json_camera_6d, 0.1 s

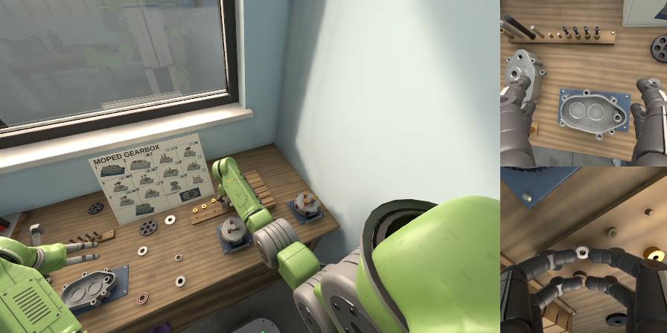R -83 160 887, 2 59 81, -99 -10 9, 11, tips 18 -14 130, 18 13 130, -18 9 128, -18 -10 129. L -554 281 573, -30 41 86, 89 -20 40, 126, tips 18 74 147, 18 -74 147, -18 -74 147, -18 74 147. Base. Camera 773, 0 -70 -72
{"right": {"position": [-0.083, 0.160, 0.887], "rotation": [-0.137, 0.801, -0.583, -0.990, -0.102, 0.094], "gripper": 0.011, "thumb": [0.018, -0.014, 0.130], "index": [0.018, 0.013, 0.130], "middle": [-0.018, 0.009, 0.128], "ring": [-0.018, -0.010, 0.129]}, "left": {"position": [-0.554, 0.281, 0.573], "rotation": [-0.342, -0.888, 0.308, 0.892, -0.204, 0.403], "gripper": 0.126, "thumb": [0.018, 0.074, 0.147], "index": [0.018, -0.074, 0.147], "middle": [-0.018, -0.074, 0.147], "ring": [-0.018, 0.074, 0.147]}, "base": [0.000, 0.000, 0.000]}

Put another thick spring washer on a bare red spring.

{"right": {"position": [-0.082, 0.149, 0.866], "rotation": [-0.129, 0.801, -0.585, -0.992, -0.095, 0.088], "gripper": 0.000, "thumb": [0.018, -0.011, 0.129], "index": [0.018, 0.008, 0.128], "middle": [-0.018, 0.008, 0.128], "ring": [-0.018, -0.008, 0.128]}, "left": {"position": [-0.554, 0.281, 0.573], "rotation": [-0.342, -0.888, 0.308, 0.892, -0.204, 0.403], "gripper": 0.126, "thumb": [0.018, 0.074, 0.147], "index": [0.018, -0.074, 0.147], "middle": [-0.018, -0.074, 0.147], "ring": [-0.018, 0.074, 0.147]}, "base": [0.000, 0.000, 0.000]}
